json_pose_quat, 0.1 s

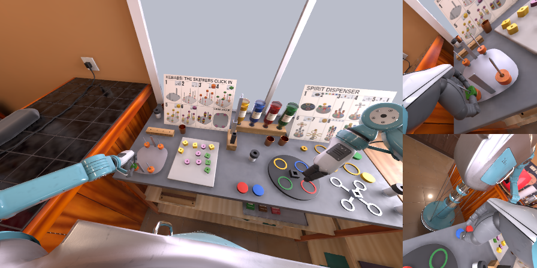R 347 -313 202, 0 0 -100, -59 81 0, 10, tips 15 29 124, 16 65 125, 6 44 74. L 367 374 35, 0 0 -100, -98 -18 0, 11, tips 17 -28 107, 17 -64 108, 6 -45 63. Base. Head 9 49. Camera 111 12 621, 65 10 -75, 15 -99 0
{"right": {"position": [0.347, -0.313, 0.202], "rotation": [0.000, -0.310, 0.951, -0.001], "gripper": 0.010, "thumb": [0.015, 0.029, 0.124], "index": [0.016, 0.065, 0.125], "middle": [0.006, 0.044, 0.074]}, "left": {"position": [0.367, 0.374, 0.035], "rotation": [0.001, 0.767, -0.642, 0.002], "gripper": 0.011, "thumb": [0.017, -0.028, 0.107], "index": [0.017, -0.064, 0.108], "middle": [0.006, -0.045, 0.063]}, "base": [0.000, 0.000, 0.000], "head": [0.149, 0.849]}

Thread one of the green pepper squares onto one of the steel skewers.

{"right": {"thumb": [0.014, 0.029, 0.125], "index": [0.015, 0.065, 0.126]}, "left": {"position": [0.367, 0.374, 0.034], "middle": [0.006, -0.045, 0.062]}, "head": [0.151, 0.850]}
